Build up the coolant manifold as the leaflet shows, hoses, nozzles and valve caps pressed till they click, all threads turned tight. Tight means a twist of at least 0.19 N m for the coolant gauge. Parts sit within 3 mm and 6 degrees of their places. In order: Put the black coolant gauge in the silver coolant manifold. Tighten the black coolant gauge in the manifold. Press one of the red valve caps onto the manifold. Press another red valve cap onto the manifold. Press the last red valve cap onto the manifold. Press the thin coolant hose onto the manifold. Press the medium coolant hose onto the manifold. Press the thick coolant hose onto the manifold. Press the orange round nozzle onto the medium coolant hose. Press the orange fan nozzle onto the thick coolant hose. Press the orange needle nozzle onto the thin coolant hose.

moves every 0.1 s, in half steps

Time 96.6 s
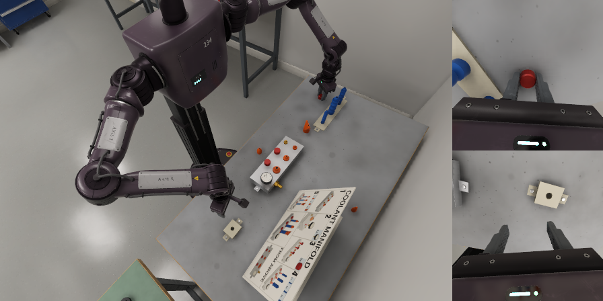C558 R476722319500600500463500407068e411621304 L601747475500600500468500595026e556623502

L485442492
L455434474500502500500
L426440451500506500500
L412456433500508500500
L410472423500510500500
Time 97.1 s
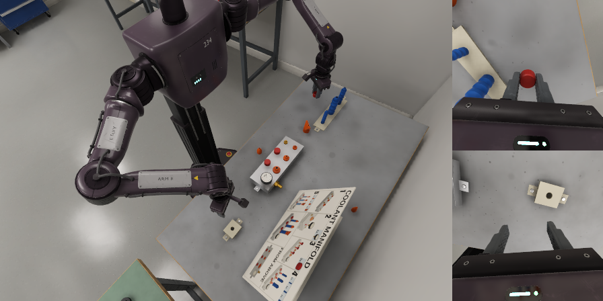C558 R476722319500600500463500407068e411621304 L590733467501600499471501596026e549618512

L413480413500510500500
L420480406500510502500
L425480403500512502500e540502445
L429480401502512500500
L433478398500512500500
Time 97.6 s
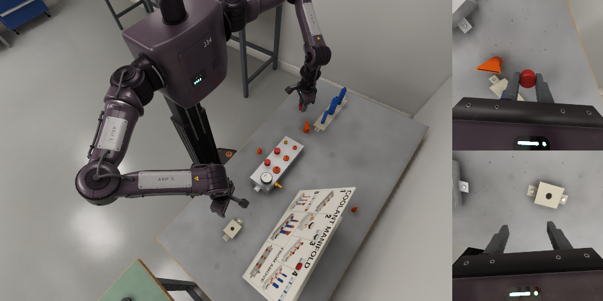C558 R476722319500600500463500407068e411620304 L566727438501600500482500598026e557619501

L433480398500512502500
L436480396500510500500
L435482398500510500500e534508388
L440488405500508500500e525506390
L449492416500506500500e514506397
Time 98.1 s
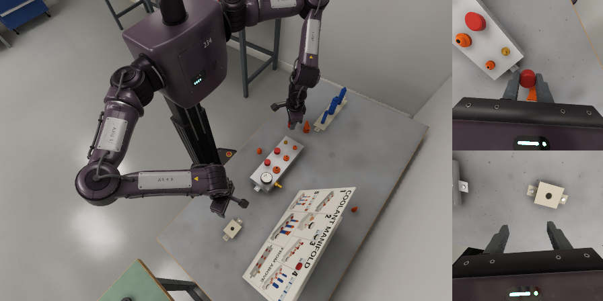C558 R476722319500600500463500407068e411621304 L549722410501600500492500600026e567621474

L462500438
L475508460
L486506484
hold
L499500504
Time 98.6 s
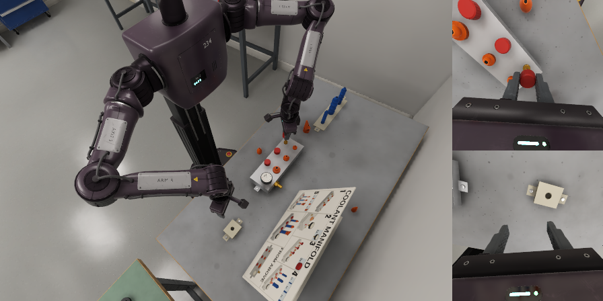C558 R476722319500600500463500407068e411621304 L543723400500600500493500600026e567623462

hold
hold
hold
L500498502
L502498502
hold
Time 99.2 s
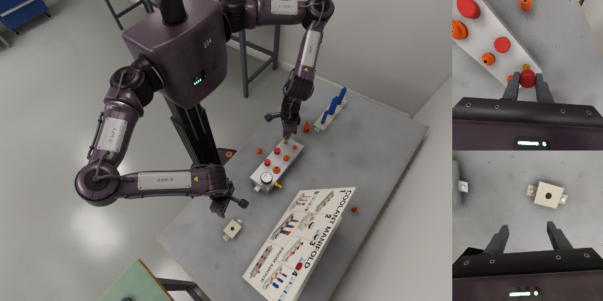C558 R476722319500600500463500407068e411621304 L544723400500600500493500600026e567623462

hold
hold
L502516500
L504532499
L504536499
L502532500
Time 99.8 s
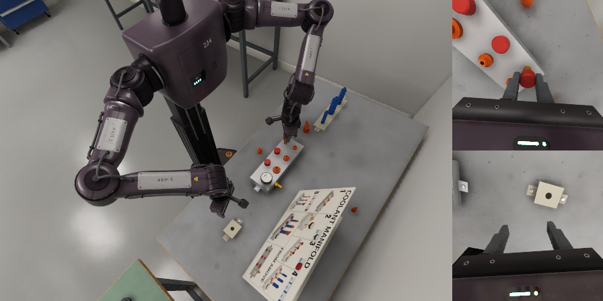C558 R476722319500600500463500407068e411621304 L545729399500600501493499600026e567626461

L500524502
L497516504
L498514502
L500516502
L500516502
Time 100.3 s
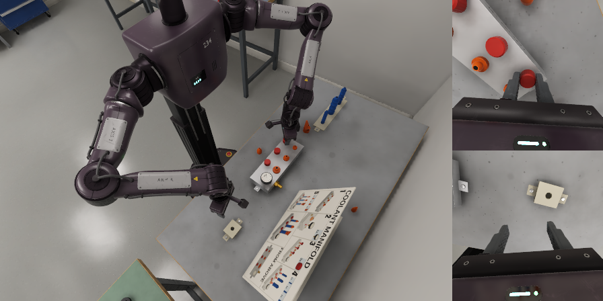C558 R476722319500600500463500407068e411621304 L544734399500600500493500600026e566629460

L500514502
L500514502
hold
L499508504
L499504504
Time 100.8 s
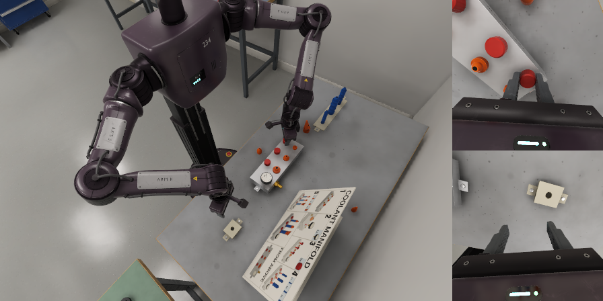C558 R476723319500600500463500407068e411621304 L544735399500600500493500600026e566629460

L499502504
hold
hold
hold
L500500502500500500519
hold
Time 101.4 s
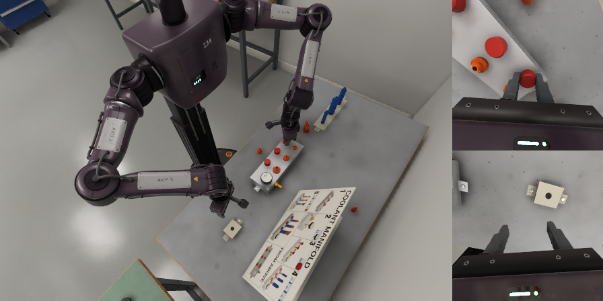C558 R476722319500600500463500407068e411621304 L544735399500600500493500600026e566629460

hold
hold
hold
hold
L497494504
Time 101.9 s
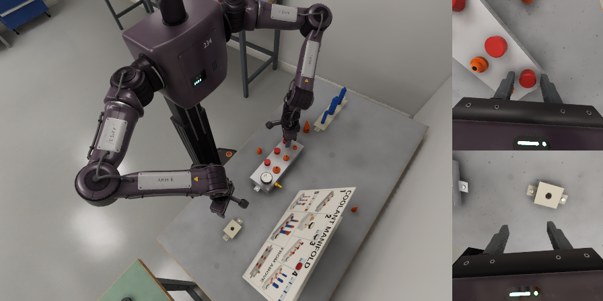C558 R476722319500600500463500407068e411621304 L545735399500600500493500600045e566629460

L503470506
L514448512500500500495
L548444533e506458547
L585452558
L602460569
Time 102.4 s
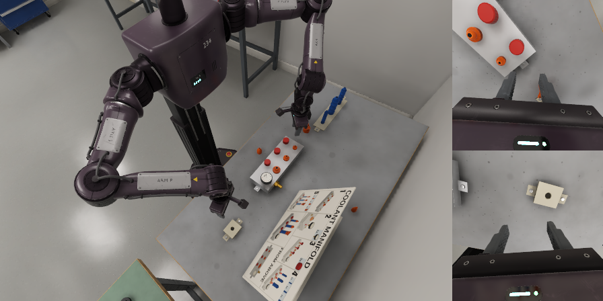C558 R476722319500600500463500407068e411620304 L558722408500600500493500600040e567621472

L605468571
L605470571
L606472569
L598478564
L585484558e493488521
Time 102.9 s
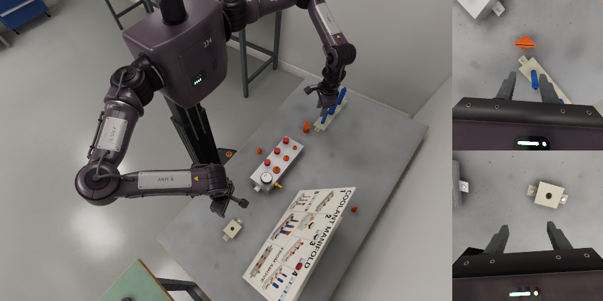C558 R476722319500600500463500407068e411620304 L587716427500600500493500600040e563617490

L565496543
L543504528
L520504517
hold
hold
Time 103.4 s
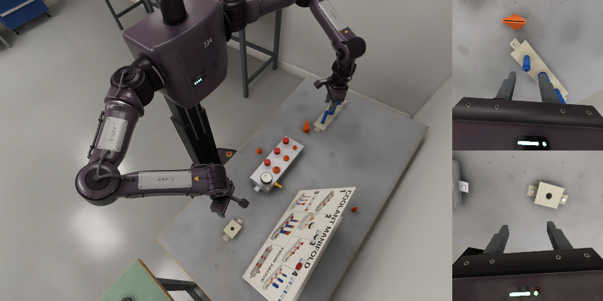C558 R476722319500600500463500407068e411621304 L595716432500600500493500600040e562616491

hold
hold
L498500500
L498514500
L496538497
L496558497
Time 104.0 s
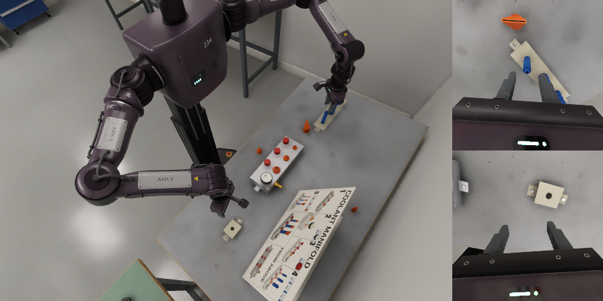C558 R476722319500600500463500407068e411621304 L595720432500600500493500600040e563617490

L496566497
L496560499
L498546500
L498528502
hold
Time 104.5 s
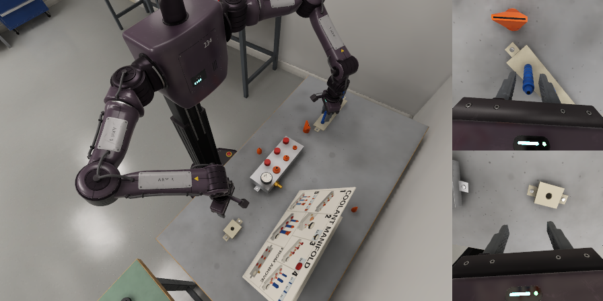C558 R476722319500600500463500407068e411621304 L595734431500600500493500600040e564623485

hold
hold
L498498500500500500467
hold
hold
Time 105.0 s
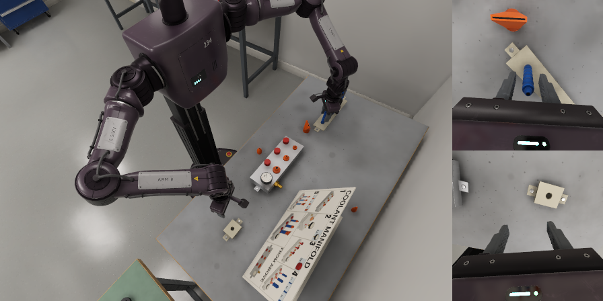C558 R476722319500600500463500407068e411621304 L595735432500600500493500600040e564623485

hold
hold
L498498502
hold
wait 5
L496496499
